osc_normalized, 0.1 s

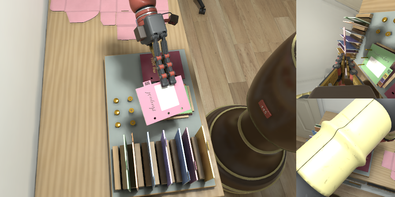R 508 -140 955, -3 90 -44, 23 -42 -88, 3. Base. Camera 670 167 1555, -14 -40 -91, -95 30 1

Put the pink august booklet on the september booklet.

[-0.059, -0.041, -0.049, 0.077, 0.055, -0.074, 1.00, 0.000, 0.000, 0.000]
